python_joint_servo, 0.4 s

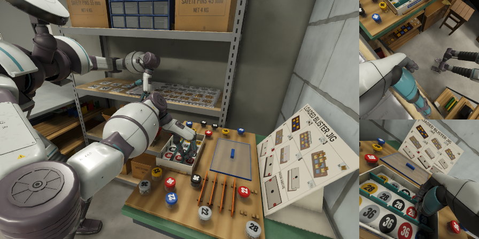R joints 97 45 -79 122 32 -96 90, 696 -129 889, 8 -3 -100, 94 -32 9, 0, tips 22 48 152, 34 66 154, 10 66 154. L joints 57 77 -22 130 105 -104 20, 383 348 984, -73 14 -67, -51 53 67, 119, tips 21 14 152, 30 -130 154, 6 -130 154. Torso joints 408. Base. Camera 645 -735 1352, 3 90 -44, 100 -2 4
right.servo_j([1.694, 0.781, -1.373, 2.136, 0.558, -1.678, 1.570])
right.gripper.move(0.000)
right.move_thumb(0.022, 0.048, 0.152)
right.move_index(0.034, 0.066, 0.154)
right.move_middle(0.010, 0.066, 0.154)
left.servo_j([0.991, 1.347, -0.388, 2.266, 1.840, -1.811, 0.341])
left.gripper.move(0.119)
left.move_thumb(0.021, 0.014, 0.152)
left.move_index(0.030, -0.130, 0.154)
left.move_middle(0.006, -0.130, 0.154)
torso.move(0.408)
base.move(0.000, 0.000, 0.000)

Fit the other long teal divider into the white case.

right.servo_j([1.680, 0.781, -1.378, 2.130, 0.542, -1.667, 1.573])
right.move_thumb(0.024, 0.067, 0.144)
right.move_index(0.031, 0.056, 0.150)
right.move_middle(0.008, 0.057, 0.149)
left.servo_j([0.991, 1.346, -0.389, 2.265, 1.839, -1.812, 0.341])
